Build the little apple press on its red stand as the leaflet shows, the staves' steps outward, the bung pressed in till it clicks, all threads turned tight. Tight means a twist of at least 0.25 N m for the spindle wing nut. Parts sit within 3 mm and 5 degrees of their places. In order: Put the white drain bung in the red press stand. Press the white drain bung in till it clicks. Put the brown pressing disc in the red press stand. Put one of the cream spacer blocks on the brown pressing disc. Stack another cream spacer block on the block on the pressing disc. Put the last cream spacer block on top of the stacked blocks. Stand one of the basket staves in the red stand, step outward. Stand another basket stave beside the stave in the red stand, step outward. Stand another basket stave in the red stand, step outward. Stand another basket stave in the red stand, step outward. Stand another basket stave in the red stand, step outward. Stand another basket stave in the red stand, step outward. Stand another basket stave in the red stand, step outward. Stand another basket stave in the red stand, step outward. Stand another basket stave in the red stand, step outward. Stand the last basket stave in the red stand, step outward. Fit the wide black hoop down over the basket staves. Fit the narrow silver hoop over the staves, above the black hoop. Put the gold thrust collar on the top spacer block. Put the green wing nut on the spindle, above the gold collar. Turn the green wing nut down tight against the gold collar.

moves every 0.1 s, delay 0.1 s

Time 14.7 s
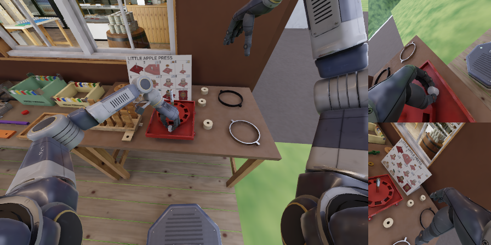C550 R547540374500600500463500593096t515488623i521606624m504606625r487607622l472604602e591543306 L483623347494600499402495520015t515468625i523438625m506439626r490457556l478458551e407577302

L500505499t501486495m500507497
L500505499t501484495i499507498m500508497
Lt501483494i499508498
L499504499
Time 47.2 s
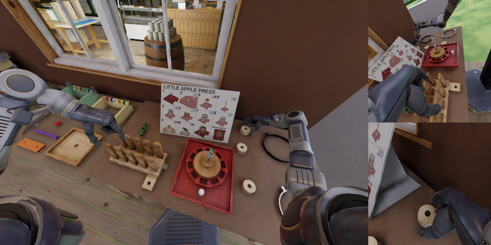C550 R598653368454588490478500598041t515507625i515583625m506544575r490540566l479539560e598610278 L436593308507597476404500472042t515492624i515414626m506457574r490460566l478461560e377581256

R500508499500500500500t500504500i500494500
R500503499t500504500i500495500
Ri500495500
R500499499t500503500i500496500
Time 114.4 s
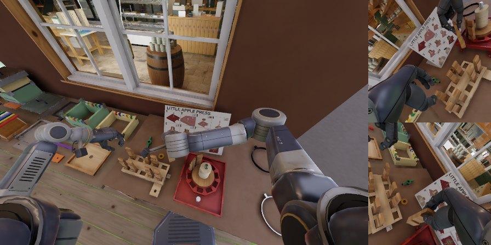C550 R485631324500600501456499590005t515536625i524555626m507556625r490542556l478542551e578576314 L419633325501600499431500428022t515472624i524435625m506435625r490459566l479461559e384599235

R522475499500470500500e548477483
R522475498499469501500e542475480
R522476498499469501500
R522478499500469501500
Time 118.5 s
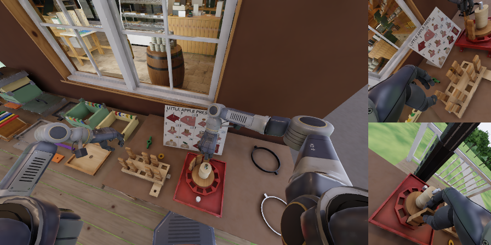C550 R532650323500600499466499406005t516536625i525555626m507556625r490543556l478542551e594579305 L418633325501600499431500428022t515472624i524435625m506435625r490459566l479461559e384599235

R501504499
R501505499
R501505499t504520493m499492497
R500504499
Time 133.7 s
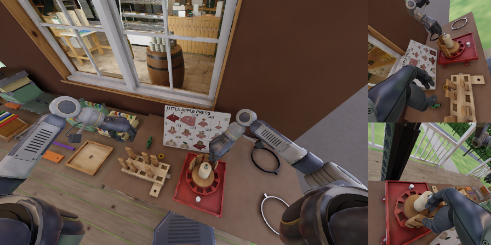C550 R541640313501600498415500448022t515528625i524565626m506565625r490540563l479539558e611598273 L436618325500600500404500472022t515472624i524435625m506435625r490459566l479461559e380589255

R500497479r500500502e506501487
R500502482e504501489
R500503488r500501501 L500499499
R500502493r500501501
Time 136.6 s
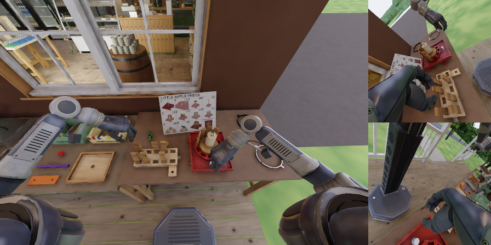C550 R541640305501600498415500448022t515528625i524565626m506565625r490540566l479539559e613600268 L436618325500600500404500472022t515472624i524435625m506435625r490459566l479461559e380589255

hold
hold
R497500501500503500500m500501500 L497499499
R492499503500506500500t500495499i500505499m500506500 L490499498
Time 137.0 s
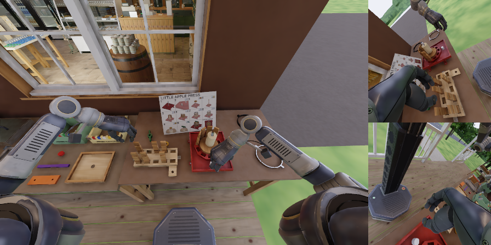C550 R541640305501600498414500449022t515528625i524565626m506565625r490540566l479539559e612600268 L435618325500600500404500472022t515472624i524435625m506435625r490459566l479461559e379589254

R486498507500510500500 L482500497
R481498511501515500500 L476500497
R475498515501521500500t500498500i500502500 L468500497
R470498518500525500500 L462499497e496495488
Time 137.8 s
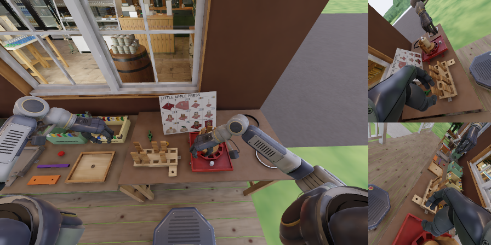C550 R517639320500600498401501513033t514523624i524571625m506571625r490540566l479539559e604605277 L408618324500600500404500472022t515472624i524435625m506435625r490459566l479461559e378587246

R466501521501528500500 L482499497e499497499
R466504521501528500500 L489499498e499497500
R466508521501529500500 L495499499
R466513521501529500500
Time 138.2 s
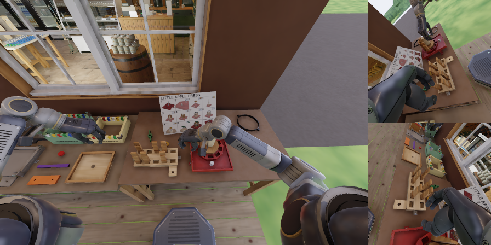C550 R502640330499600498416500554033t514523624i524571625m506571625r490540566l479539559e593609286 L401618323500600500404500472022t515472624i524435625m506435625r490459566l479461559e377586245

R466517521501529499500
R466520521501529499500
R467521521502528499500
R467522521502528499500e453503517
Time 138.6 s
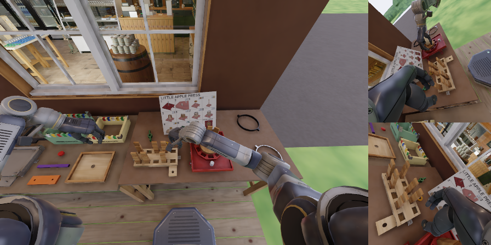C550 R486649340500600499446501584033t514523624i524571625m506571625r490540566l479539559e574614293 L402618323500600500404500472022t515472624i524435625m506435625r490459566l479461559e377586245

R468521521501528499500e451497517
R470519521501527499500e450494514
R475517517501523499500e455493511
R480514513501518500500e462493507
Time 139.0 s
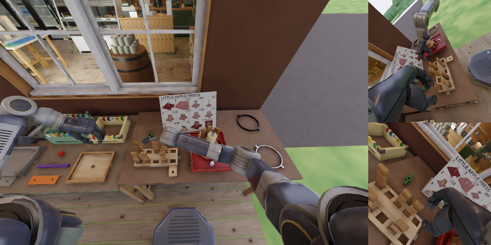C550 R472657348500600499483501599033t514523624i524571625m506571625r490540566l479539559e553612299 L402618323500600500404500472022t515472624i524435625m506435625r490459566l479461559e378586245

R487508509501513500500
R493505505501508500500
R497502502501504500500
R500500500
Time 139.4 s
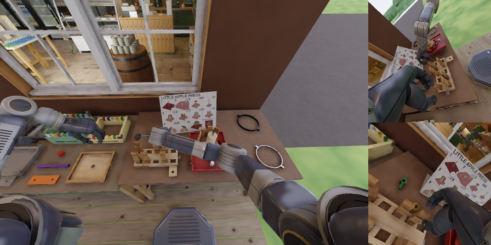C550 R468660352500600500497500600033t514523624i524571625m506571625r490540566l479539559e545610300 L402618323500600500404500472022t515472624i524435625m506435625r490459566l479461559e378586245

hold
hold
R501504499500500500500t501504500i500497500m500496500
R502509500t501505500m500495500
R502513500500501500500i500496500m500495500
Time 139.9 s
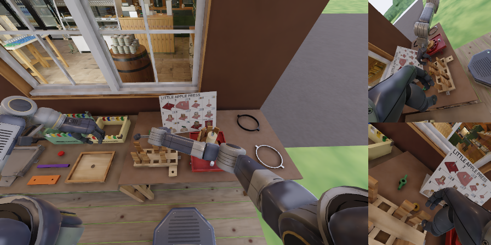C550 R468662352500600500497500600029t515525624i524569625m506569625r490540566l479539559e544610300 L402618323500600500404500472022t515472624i524435625m506435625r490459566l479461559e378586245

R502514500t500503500i500496500m500495500
R501511500t500503500m500495500
R501508500t500503500i500496500m500495500
R501504499t500503500i500496500m500495500
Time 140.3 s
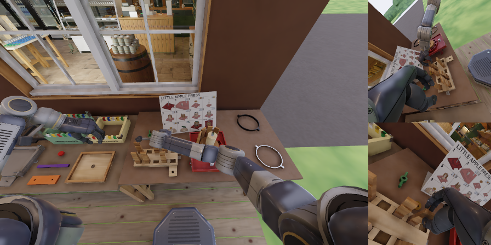C550 R468667352500600500498500600019t515529624i524565625m506562625r490540566l479539559e543612298 L402618323500600500404500472022t515472624i524435625m506435625r490459566l479461559e378586245

Rt500503500i500496500m500495500
Rt500503500i500496500m500495500
Rt500503500i500496500m500495500
R501500499t500504500i500496500m500495500
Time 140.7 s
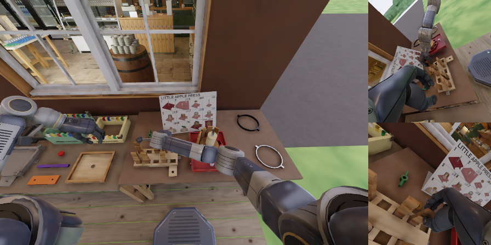C550 R468668352500600500498500600011t515532624i524560625m506556625r490540566l479539559e543612298 L402618323500600500404500472022t515472624i524435625m506435625r490459566l479461559e378586245

Rt500499500i500496500m500500499
Ri500496500m500501499
Ri500495500
Rt500508498i499499499m500496499r500500499
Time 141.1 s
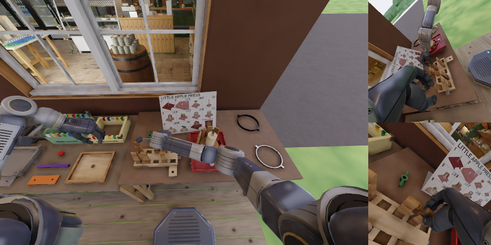C550 R468668353500600500498500600009t515531624i524555626m506555625r490540566l479539559e543612298 L402618323500600500404500472022t515472624i524435625m506435625r490459566l479461559e378586245

Rt501516496i498497498m500493498r500500497l500500498
Rt502520494i498495497m499491497l501500497
Ri498492497m499491496r500500497
Rt501516494m499490495r500500497l501501498
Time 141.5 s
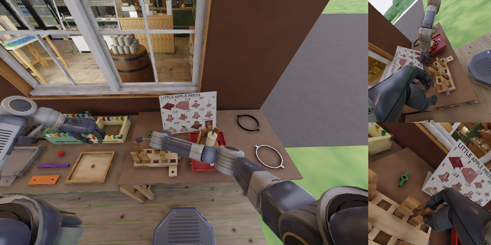C550 R468668352500600500498500600005t516535624i523556625m506555625r490540563l479539557e543612298 L402618323500600500404500472022t515472624i524435625m506435625r490459566l479461559e378586245

Rr500500497l500500498
Rr500500497l500500498
hold
R501497499i499492497r500501497l500501498
R501493499
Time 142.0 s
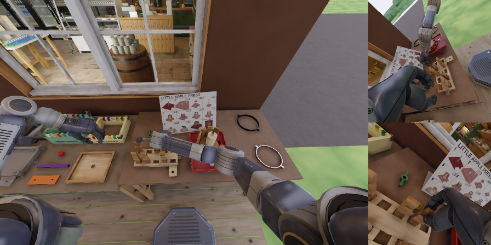C550 R468668352500600500498500600005t516535624i523556625m506554625r491540559l479540554e543612298 L402618323500600500404500472022t515472624i524435625m506435625r490459566l479461559e378586245

R501486499
R502480499r499501498l500501498
R501470499e502491509
R502461500e502487511
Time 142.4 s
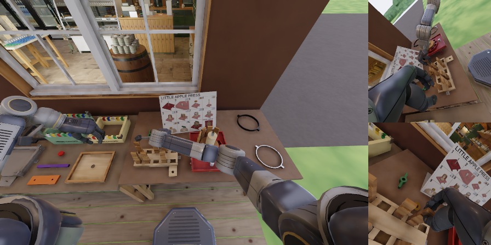C550 R468661352500600500498500600005t516535624i523556625m506554625r490541557l478541552e545610300 L402618323500600500404500472022t515472624i524435625m506435625r490459566l479461559e378586245

R506457500500497500500r500502499e507488510
R511456500500493500500e513490510
R519457500500489500500e522492508
R527459501500485500500e531493506
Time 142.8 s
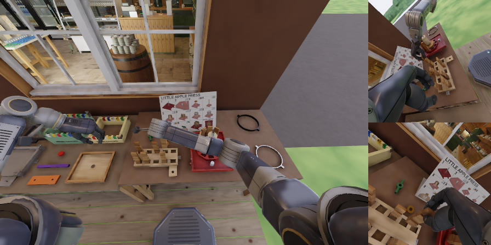C550 R471642353500600500490500600005t516535624i523556625m506554625r490543556l478542551e551605304 L402618323500600500404500472022t515472624i524435625m506435625r490459566l479461559e378586245

R535463502500480500500e539494502
R540466502500476500500e544496498
R543468502500474501500e545494495
R544469503500473500500
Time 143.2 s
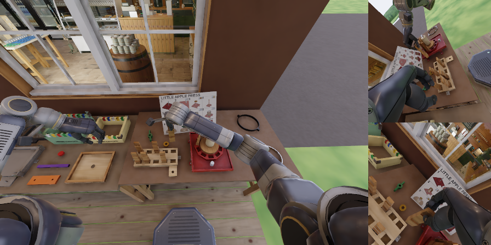C550 R487626354500600501459499591005t516535624i523556625m506554625r490543556l478542551e570603304 L402618323500600500404500472022t515472624i524435625m506435625r490459566l479461559e378586245

R545469503500473500500
R545470503500473500500t500516495m499490495
R546473503500472500500
R547478503499471501500
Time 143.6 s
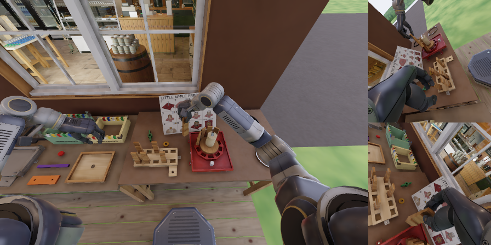C550 R507613356500600501426499567005t516535624i523555625m506554625r490543556l478542551e586599300 L402618323500600500404500472022t515472624i524435625m506435625r490459566l479461559e377586245

R549482503499471501500
R550485503500470500500
R551489503500469500500
R551492503500469500500e511479504
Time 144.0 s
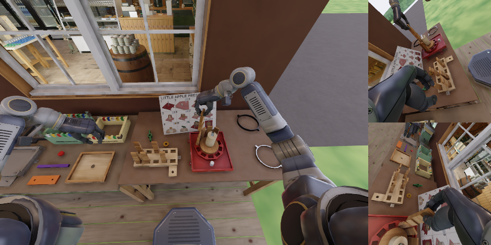C550 R528606357499600501404499528005t515534624i523555625m506554625r490543556l478542551e593593299 L402618323500600500404500472022t515472624i524435625m506435625r490459566l479461559e377586245

R550494503500470501500
R547497503500471501500
R539507502500475500500e501481508
R531517501500481499500e504484503
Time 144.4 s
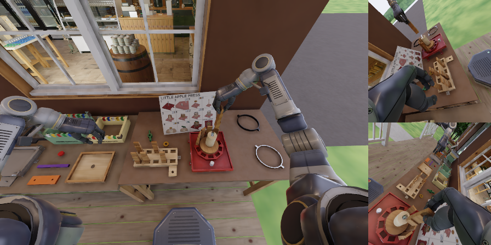C550 R549604359497600500401497483005t515534624i523555625m506554625r490543556l478542551e596584301 L402618323500600500404500472022t515472624i524435625m506435625r490459566l479461559e377586245

R522528501500487499500e502494500
R513538500501492500500e498507499
R505547499e495518497
R502551499e495520495
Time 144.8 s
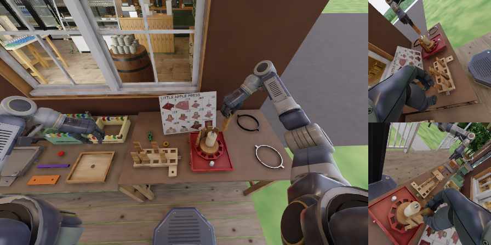C550 R558619360497600499406497466005t515534624i523555625m506554625r490543556l478542551e596587300 L402618323500600500404500472022t515472624i524435625m506435625r490459566l479461559e377586245

R500549499
R500545498
R500537498
R501528498
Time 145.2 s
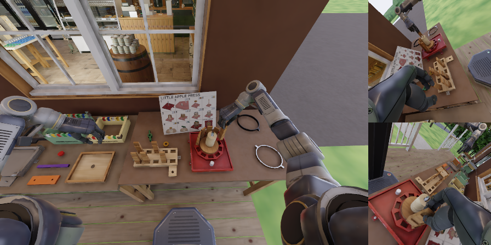C550 R558640360498600499406497466005t515534624i523555625m506554625r490543556l478542551e593595298 L402618323500600500404500472022t515472624i524435625m506435625r490459566l479461559e377586245

R501518499
R500510499
R500504499t499516494i499493497
hold
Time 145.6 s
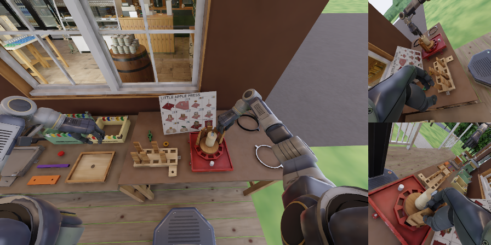C550 R558648360498600500406498466005t515534624i523555625m506554625r490543556l478542551e592597297 L402618323500600500404500472022t515472624i524435625m506435625r490459566l479461559e377586245

hold
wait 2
R500499498
hold
R500499498
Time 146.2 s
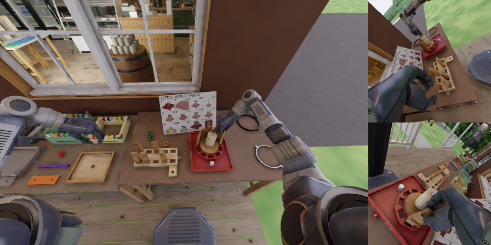C550 R558648360498600500406498467005t515534624i524555625m506554625r490543556l478542551e592597297 L402618323500600500404500472022t515472624i524435625m506435625r490459566l479461559e377586245

hold
Ri499494498m500490494
hold
R501499499500499500500
R501501498501498499500
